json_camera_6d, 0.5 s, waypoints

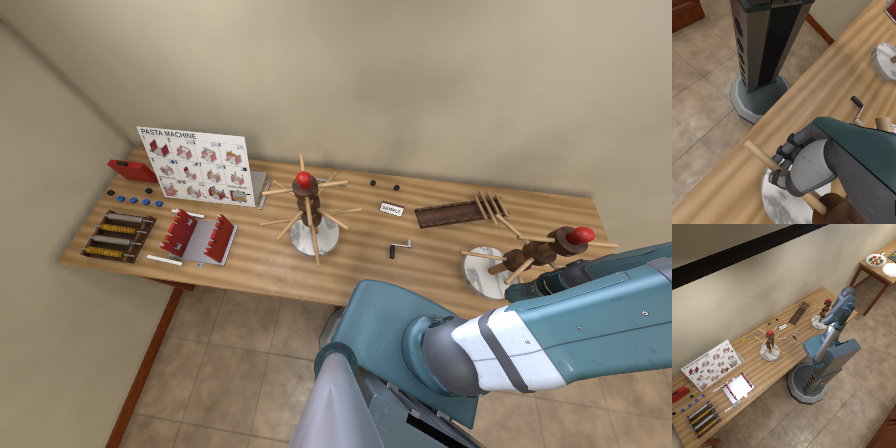R 565 232 693, 60 42 68, -79 15 60, 6, tips 15 36 124, 24 56 125, 7 57 126. Base. Camera 1737, 0 -43 -90
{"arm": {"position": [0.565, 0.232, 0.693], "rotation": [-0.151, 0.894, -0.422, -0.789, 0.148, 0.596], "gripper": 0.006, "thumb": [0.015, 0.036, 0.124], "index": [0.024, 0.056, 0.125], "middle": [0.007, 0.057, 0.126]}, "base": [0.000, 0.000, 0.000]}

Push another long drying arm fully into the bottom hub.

{"arm": {"position": [0.563, 0.231, 0.697], "rotation": [-0.184, 0.889, -0.420, -0.786, 0.124, 0.606], "gripper": 0.000, "thumb": [0.014, 0.059, 0.114], "index": [0.021, 0.045, 0.120], "middle": [0.006, 0.045, 0.119]}, "base": [0.000, 0.000, 0.000]}
